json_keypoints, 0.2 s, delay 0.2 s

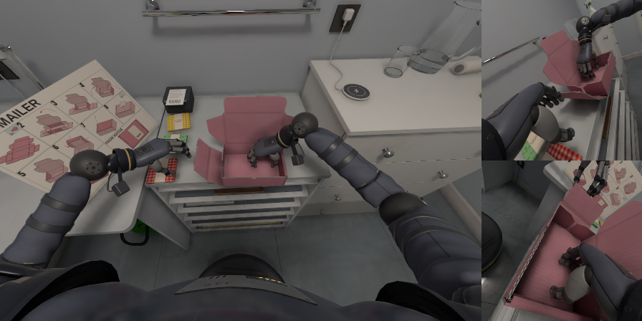R 495 -59 800, 4 -7 -100, 5 100 -7, 50, tips 15 14 124, 21 78 125, 4 80 125, -13 79 122, -28 82 109. L 434 224 875, 23 -35 -91, -67 62 -41, 60, tips 15 -9 124, 21 -85 126, 4 -84 125, -12 -85 121, -28 -87 109. Base. Camera 121 5 1355, 57 3 -82, 6 -100 0
{"right": {"points": [491.0, -51.1, 919.6, 493.4, -94.1, 802.2, 497.2, -24.4, 797.6], "thumb": [15.1, 14.2, 124.3], "index": [21.0, 78.4, 125.4], "middle": [4.1, 79.8, 125.2], "ring": [-12.9, 79.4, 121.5], "little": [-27.6, 81.6, 109.4]}, "left": {"points": [406.2, 266.3, 983.4, 406.8, 248.5, 858.2, 460.8, 199.1, 891.2], "thumb": [15.0, -9.1, 124.2], "index": [20.6, -84.6, 125.8], "middle": [3.8, -84.2, 125.1], "ring": [-12.3, -84.7, 121.5], "little": [-27.8, -87.0, 109.3]}, "base": [0.0, 0.0, 0.000]}

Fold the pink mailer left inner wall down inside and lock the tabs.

{"right": {"points": [491.0, -52.4, 911.7, 492.8, -96.9, 795.3, 496.4, -29.5, 789.3], "thumb": [15.9, 14.2, 124.4], "index": [21.3, 74.7, 125.6], "middle": [4.1, 79.9, 125.2], "ring": [-12.9, 79.5, 121.5], "little": [-27.4, 82.0, 109.1]}, "left": {"points": [418.8, 232.7, 979.9, 422.9, 209.2, 855.7, 471.4, 157.4, 892.9], "thumb": [15.2, -9.3, 124.2], "index": [20.6, -84.7, 125.8], "middle": [3.8, -84.3, 125.2], "ring": [-12.3, -84.9, 121.5], "little": [-27.7, -86.5, 109.3]}}
